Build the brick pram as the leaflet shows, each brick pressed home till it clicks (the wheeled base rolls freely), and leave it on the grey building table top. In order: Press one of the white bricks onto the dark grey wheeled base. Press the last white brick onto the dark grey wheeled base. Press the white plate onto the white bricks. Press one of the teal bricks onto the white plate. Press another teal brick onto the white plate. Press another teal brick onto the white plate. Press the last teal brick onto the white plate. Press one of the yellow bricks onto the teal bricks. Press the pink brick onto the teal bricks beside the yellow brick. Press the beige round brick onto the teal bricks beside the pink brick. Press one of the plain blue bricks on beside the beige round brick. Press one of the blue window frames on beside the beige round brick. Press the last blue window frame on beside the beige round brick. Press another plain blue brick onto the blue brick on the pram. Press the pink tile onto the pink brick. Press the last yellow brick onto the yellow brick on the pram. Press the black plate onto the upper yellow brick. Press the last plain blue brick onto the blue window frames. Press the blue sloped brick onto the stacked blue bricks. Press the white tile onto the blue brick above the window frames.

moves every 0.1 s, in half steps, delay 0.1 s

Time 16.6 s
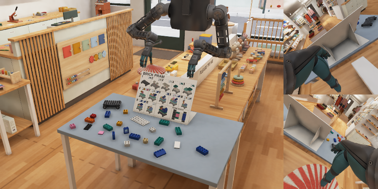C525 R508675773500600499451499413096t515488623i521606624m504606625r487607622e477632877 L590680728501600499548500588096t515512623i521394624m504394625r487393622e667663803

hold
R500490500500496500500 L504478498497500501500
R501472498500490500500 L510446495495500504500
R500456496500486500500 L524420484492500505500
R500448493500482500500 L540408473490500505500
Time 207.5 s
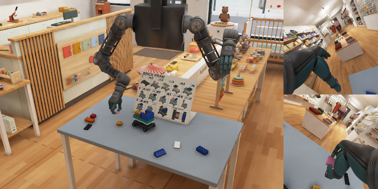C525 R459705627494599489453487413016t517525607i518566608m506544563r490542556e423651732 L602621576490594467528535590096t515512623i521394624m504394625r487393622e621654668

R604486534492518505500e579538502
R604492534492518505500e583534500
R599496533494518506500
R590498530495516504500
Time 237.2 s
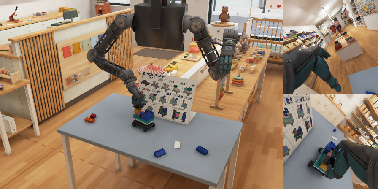C525 R490706645491599490574500432016t517524607i517566608m506545562r490543555e414644730 L602621576490594467528535590096t515512623i521394624m504394625r487393622e621654668

R499502497507500497500
R500506493519502493500t499508496
R501508491520502491500
R500508496513502494500
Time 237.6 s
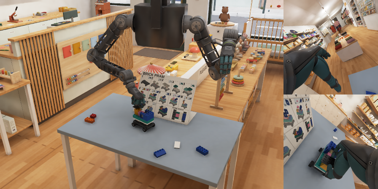C525 R490706645493600495573502432016t517524607i517566608m506545562r490543555e414644728 L602621576490594467528534590096t515512623i521394624m504394625r487393622e621654668

R499508502
R497504501
R497502498
R498502496
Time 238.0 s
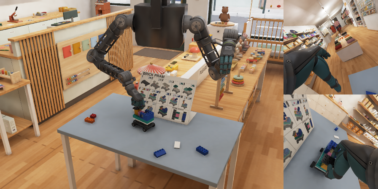C525 R490708644496600501573504431016t516525607i517566608m506545562r490543555e414644726 L602621576490594467528535590096t515512623i521394624m504394625r487393622e621654668

R498502496502500497500
R497502498507498493500
R494504499512500489500
R496504500515500488500
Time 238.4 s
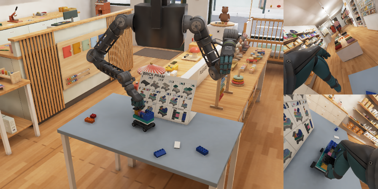C525 R490708644499600503573503432016t517525607i517567608m506545562r490543555e413644725 L602621576490594467528535590096t515512623i521394624m504394625r487393622e621654668

R498506499512500491500
hold
hold
hold
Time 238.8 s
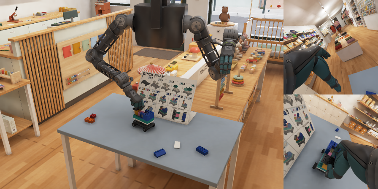C525 R490708644505599511573504432016t517525607i517567608m506545562r490543555e413643723 L602621576490594467528535590096t515512623i521394624m504394625r487393622e621654668

hold
hold
hold
Rt498507497i501491497
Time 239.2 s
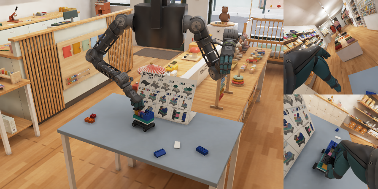C525 R490708644505599511573504432016t517525607i517567608m506545562r490543555e413643723 L602621576490594467528535590096t515512623i521394624m504394625r487393622e621654668

Rt499503499i501496499
Rt500499500i500501500
R497504501t500497500i500503500
R497502501t499495500i499505500
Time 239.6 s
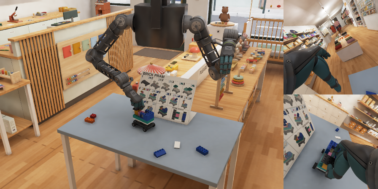C525 R490708644505599511573504432016t517524607i517568608m506545562r490543555e413643723 L602621576490594467528535590096t515512623i521394624m504394625r487393622e621654668

R500498500t499492500i499509499m500499504r500499503
R502492501t499496500i499506500m500498507r500497506
R502488501498500499500m500498508r500498508
R502484501488500504500m500500506r500499506
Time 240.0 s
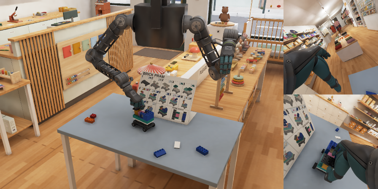C525 R490707644505599511573504432026t516518607i516576608m506543568r490541560e412643723 L602620576490594467528535590096t515512623i521394624m504394625r487393622e621654668

R503482502478500510500m500501505r500500504
R503486502483500508500r500500503
hold
hold
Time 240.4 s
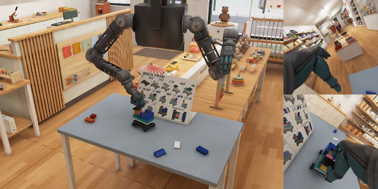C525 R490705644500600500573500432027t516518607i516576608m506544574r490540565e412643726 L602621576490594467528534590096t515512623i521394624m504394625r487393622e621654668

hold
Rt501506500i501494500
Rt502512500i502488500
Ri501488500
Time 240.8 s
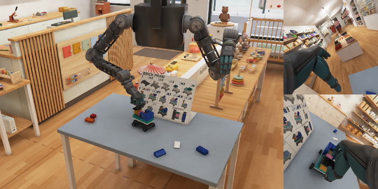C525 R490705644500600500573500432022t516521607i517573608m506544574r490540566e412643726 L602621576490594467528535590096t515512623i521394624m504394625r487393622e621654668

Ri501494499
Ri500496499
Rt499498500i500498500
Rt499496499i501495499m500500499r500500499
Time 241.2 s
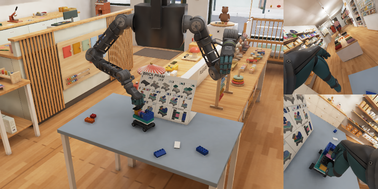C525 R490705644500600500573500432008t518530607i518563608m506544574r490540566e412643726 L602621576490594467528535590096t515512623i521394624m504394625r487393622e621654668

Rt500502499i500499500m500500501r500499500
Rt500502499i500498499m500500501r500500499
Rt501506498i501496498m500500498r500500498
Rt501500500i500499500m499500500r500500501
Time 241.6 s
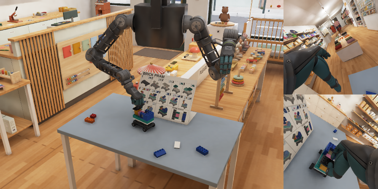C525 R490705644500600500573500432006t517530606i518561607m506543574r490540565e412643726 L602621576490594467528535590096t515512623i521394624m504394625r487393622e621654668

R500506500500498500500t500503499i500498499m500500499r500500499
R500510500t500500501i499503501m500500502r500500502
R501512503r500500501
R500510504
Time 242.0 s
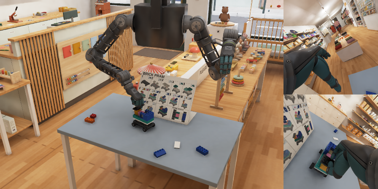C525 R490706644500600500574500433004t518533605i518560607m506543574r490540565e412643726 L602621576490594467528535590096t515512623i521394624m504394625r487393622e621654668

R498510503i500501501
R497514505
R497518505i499502502
R497518505t499499501i499502502
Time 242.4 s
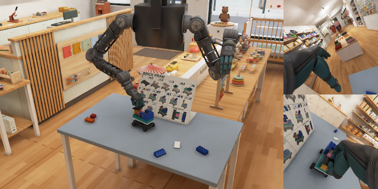C525 R490707644501600500574499433004t518533605i519560606m506543575r490540566e412643727 L602620576490594467528535590096t515512623i521394624m504394625r487393622e621654668

R497522505t499499502
R496526507i499503503
R494528510501500503500
R501500503500500500500t500501501i500500502m500500499r500500499
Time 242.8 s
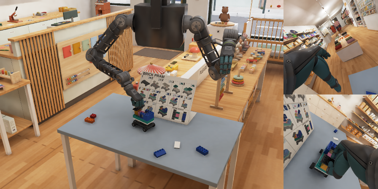C525 R490707644501600499574498433004t518533604i518561605m506544575r490540566e412643727 L602621576490594467528535590096t515512623i521394624m504394625r487393622e621654668

R499500502502500501500t500503500i500497501m500500497r500500497
Rt500504499
Ri500497499m500500497r500500497
Rm500500497r500500497
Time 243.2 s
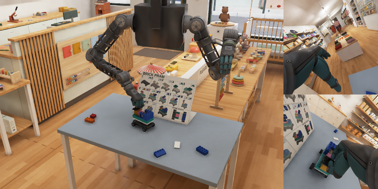C525 R490707644501600500574499433000t518536604i519558606m506543572r490540563e412643727 L602621576490594467528535590096t515512623i521394624m504394625r487393622e621654668

Rm500500497
R500494500t500499501i500501501m500500497r500500497
R500470500501500503500t500498501i499502502m500500497r500501497
R500452500t500495502i499505502m500500506r500500505
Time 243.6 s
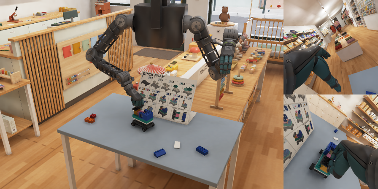C525 R490707644501600500574499433000t518537604i519557605m506544568r490540561e412643727 L602620576490594467528535590096t515512623i521394624m504394625r487393622e621654668

R500462500
R500486500
Rr500500502
hold
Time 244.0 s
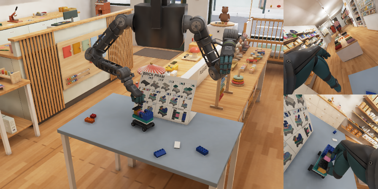C525 R490700644500600500574500433005t517532606i518562608m506543574r490540565e411642726 L602621576490594467528535590096t515512623i521394624m504394625r487393622e621654668

R500496500
R500488500
R500478500
R500470500
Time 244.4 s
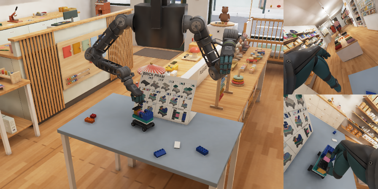C525 R490699644500600500574500433005t518532606i518562608m506543574r490540566e411641726 L602621576490594467528535590096t515512623i521394624m504394625r487393622e621654668

R500472500
R500484500
hold
hold
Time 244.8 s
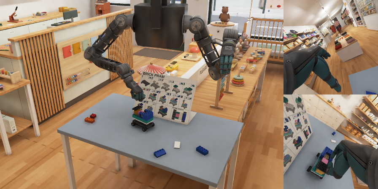C525 R490694644500600500574500433005t518532606i518562608m506543574r490540566e410640726 L602621576490594467528535590096t515512623i521394624m504394625r487393622e621654668

hold
B500500504
B500500513
R500500500 B500500525
B500500536
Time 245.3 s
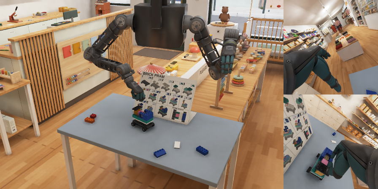C525 R491694643500600500575500434005t518532606i518562608m506543574r490540566e409640724 L605621578490594467525535590096t515512623i521394624m504394625r487393622e622654669

B500500547
B500500556
B500500565
B500500571
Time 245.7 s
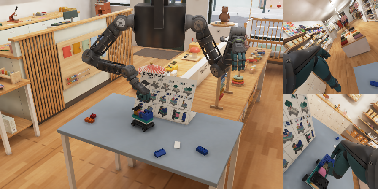C525 R502694639500600500584500446005t518532606i518562608m506543574r490540566e409640708 L624620590495594466512535593096t515512623i521394624m504394625r487393622e627654681

B500500577
B500500580
B500500582
B500500583
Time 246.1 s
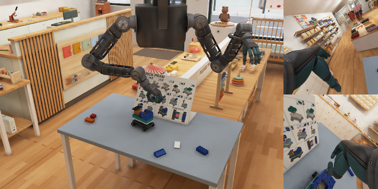C525 R520694634500600500594500466005t518532606i518562608m506543574r490540566e414640683 L649620614503594465492535593096t515512623i521394624m504394625r487393622e632654703

B500500582
B500500579
B500500574
B500500568
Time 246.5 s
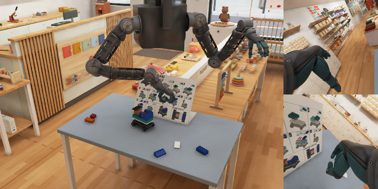C525 R539694634500600500599500488005t518532606i518562608m506543574r490540566e425640656 L670620644511594467470535589096t515512623i521394624m504394625r487393622e632654728

B500500560
B500500551
B500500542
B500500531
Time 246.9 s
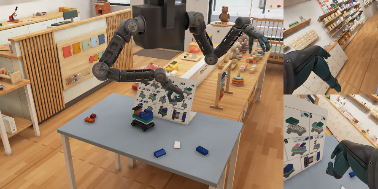C525 R553694637500600500600500505005t518532606i518562608m506543574r490540566e437640638 L680620668516594469456535583096t515512623i521394624m504394625r487393622e628654746

B500500520
hold
hold
hold
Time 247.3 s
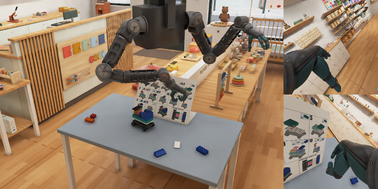C525 R556694638500600500599500510005t518532606i518562608m506543574r490540566e442640633 L682620676518594470452535580096t515512623i521394624m504394625r487393622e626654752

Rt500499501i500500502m500500501 B500500501
Rt500493508i498509511m499499509
Rt501478517i499524517m498512532
Rt498464516i502536514m498542547
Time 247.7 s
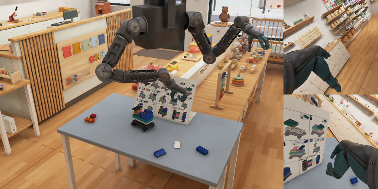C525 R556694638500600500599500510012t518528611i517568616m506542580r490540566e442640633 L682621676518594470452535580096t515512623i521394624m504394625r487393622e626654752

Rt500468509i506531505m500555540
Rt499479501i506517499m502545518
Rt498490498i505506498m502523502
Rt498495498m501513499
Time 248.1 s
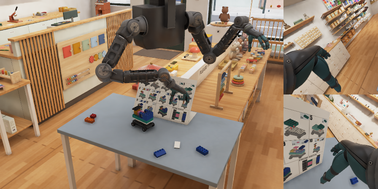C525 R556694638500600500599500510094t517491624i522604625m506597626r490540566e442640633 L682621676518594470452535580096t515512623i521394624m504394625r487393622e626654752

hold
hold
R507492481500506500500t500510502i500493500m500489500
R515486460500514500500t500511502i500492500
